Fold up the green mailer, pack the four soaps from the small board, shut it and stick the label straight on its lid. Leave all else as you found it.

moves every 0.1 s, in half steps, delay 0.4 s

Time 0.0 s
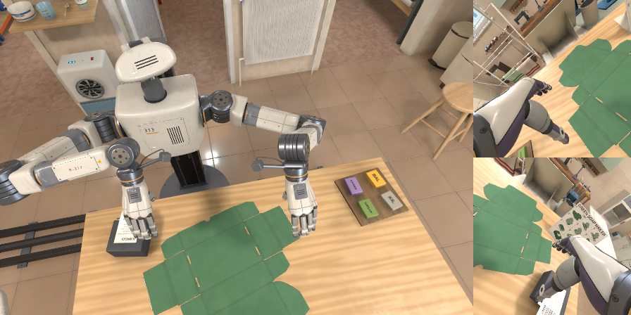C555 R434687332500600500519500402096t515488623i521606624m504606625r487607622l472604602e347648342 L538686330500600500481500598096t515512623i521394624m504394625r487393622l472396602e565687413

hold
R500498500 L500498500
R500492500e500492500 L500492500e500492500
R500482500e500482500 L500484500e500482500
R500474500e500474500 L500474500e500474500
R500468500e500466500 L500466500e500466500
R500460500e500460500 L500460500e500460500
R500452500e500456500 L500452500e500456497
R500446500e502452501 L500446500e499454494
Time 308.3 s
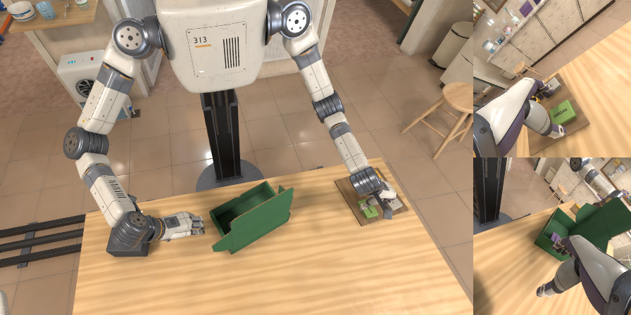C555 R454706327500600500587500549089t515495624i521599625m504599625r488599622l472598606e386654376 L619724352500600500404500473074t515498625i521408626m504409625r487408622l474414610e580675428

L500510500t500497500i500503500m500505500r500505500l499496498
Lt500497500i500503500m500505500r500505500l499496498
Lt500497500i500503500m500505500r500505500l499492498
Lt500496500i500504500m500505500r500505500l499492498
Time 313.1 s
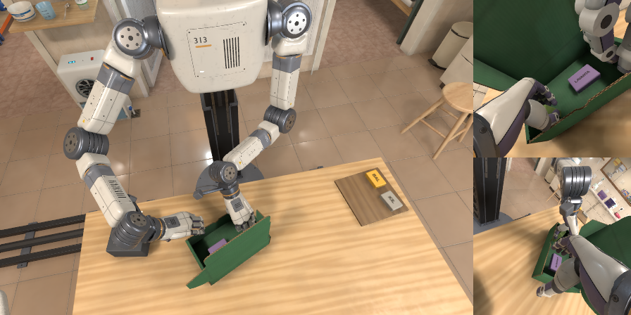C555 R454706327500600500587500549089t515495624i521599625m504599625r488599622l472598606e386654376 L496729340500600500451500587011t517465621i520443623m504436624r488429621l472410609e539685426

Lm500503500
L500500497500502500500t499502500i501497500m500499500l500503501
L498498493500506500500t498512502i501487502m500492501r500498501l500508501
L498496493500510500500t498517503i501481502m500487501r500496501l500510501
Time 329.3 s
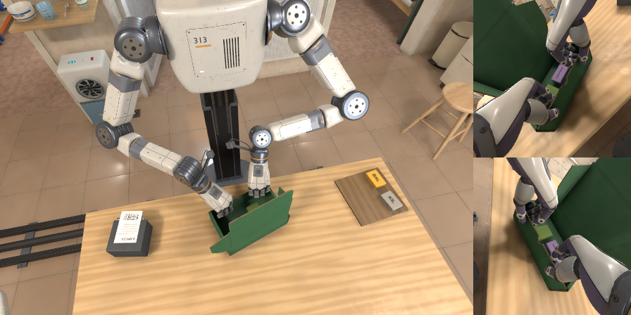C555 R485724356500600500588500453002t515537625i520556626m504552624r488549621l472551609e391675406 L512724371499600499507501600000t516461624i521442626m504450624r487452621l472450609e594661418

Rt499505498i500495498 Lt499495499i500505499
Rt500499500i500499500 Lt500501500i500501500
Rt500498500i500502500m500502500r500502500l500502500 Lt500502500i500498500m500498500r500498500l500498500
Rt500496500i500504500m500505500r500505500l500505500 Lt500504499i500496499m500495500r500495500l500495500
Rt500490500i500512500m500511501r500511500l500514500 L500500500t499510500i500490499m500488500r500481502l500485500
Rt500480500i500519499m500522502r500522501l500526500 Lt499523500i500481499m500478501r499471501l500473500
Rt500472500i500528499m500526502r500533501l500529501 Lt500531500i500475500m500466501r500471500l500471501
Rm500520501l498523500 Lt500527500i500475500m500473502r500472499l500472497
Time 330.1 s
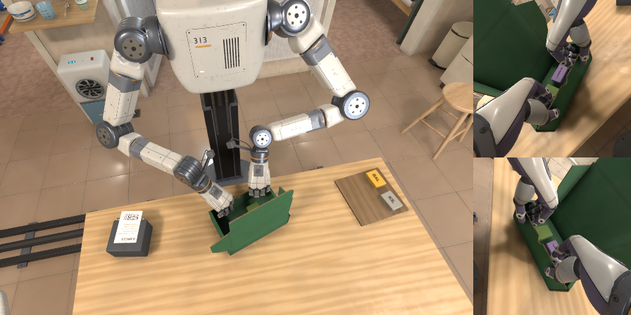C555 R485724356500600500588500453007t515535625i520559626m504554623r488552621l472553609e391675406 L513724371499600500507501600005t516464624i521440626m504448624r487449621l472448609e594661418

Ri501511499m500515499r500515499l501511499 Lm500481500l501483496
Rm500508500r500506499l502504499 Lm500491500l501492497
Rm500504500l502503499
hold
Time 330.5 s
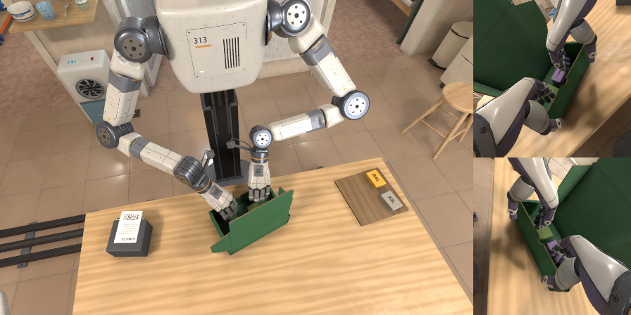C555 R485724356500600500588500453061t515508625i520587626m504581626r488584623l471586610e391675406 L513724371499600500508501600065t515494625i521413626m504415626r487414622l472412610e595661418

hold
hold
R498490499 L498490499
R496472499 L496474499
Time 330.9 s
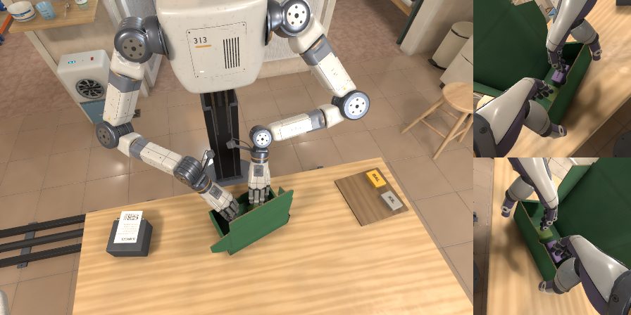C555 R485724356500600500588500453070t515504625i521590625m504589626r488590622l473592608e391675406 L512724371499600499508501600080t515501624i521406625m504406626r487405622l472404607e595661418

R494454501 L496456499e503488485
R496444502 L497442500e506482482
R481444489502490501500 L526444509501488498500
R454454469502468501500 L573460526501466498500
R431464452500450500500 L609476540500452500500e558474567
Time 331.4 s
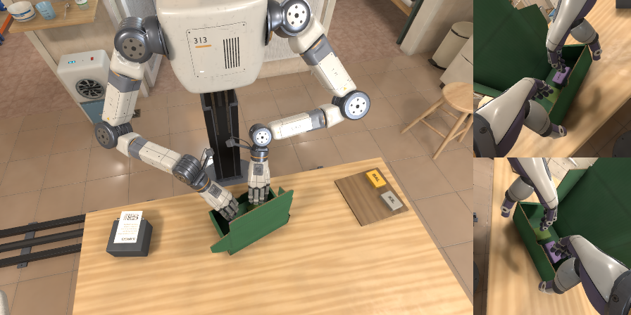C555 R484719356500600500588500453070t515504625i521590625m504589626r488590622l473592608e390674405 L512719371499600499508501600080t515501624i521406625m504406626r487405622l472404607e595660417

R427474447500444500500 L619490550500450500500e564462579
R433482443500444500500 L624500551500452500500e563452580
R439490441500444500500 L626504538500454500500e559442575
R442496440502444501500 L631506524500454500500e555434567
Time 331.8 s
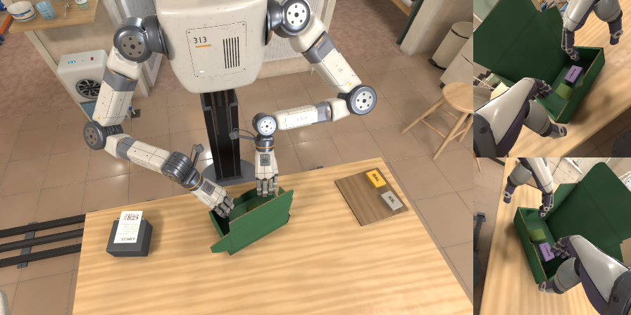C555 R476709351499600500596501471070t515504625i521590625m504589626r488590622l473592608e382666396 L524710375500600499488500599080t515501624i521406625m504406626r487405622l473404607e602656423

R445498440502444501500 L631504514501454498500e546430559
R445498440501444498500 L632504512501452498500e541428552
R445498440500444500500 L633504511500454500500
R459498455500456500500 L632504512500454500500
